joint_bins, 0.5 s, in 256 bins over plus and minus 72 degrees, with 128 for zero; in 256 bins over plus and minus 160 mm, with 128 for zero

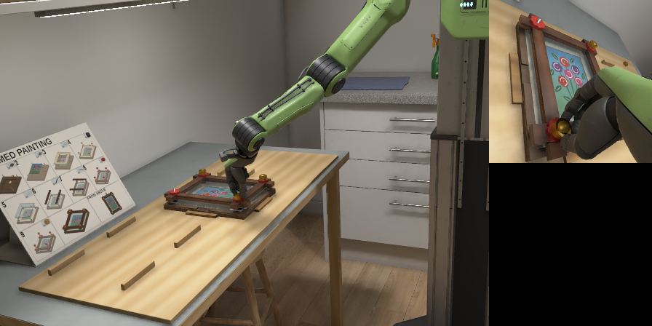R joints 21 36 44 -88 105, 350 -579 79, -10 7 -99, -61 -79 1, 9, tips 12 34 123, 23 63 126, 5 53 122, -10 43 56. Torso joints 887. Base. Camera 1692 153 648, -84 -45 -30, -45 89 -7

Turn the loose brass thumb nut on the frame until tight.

139 127 111 128 142 1 121 127 129 128 129 128 128 126 126 128 128 128 128 128 128 128
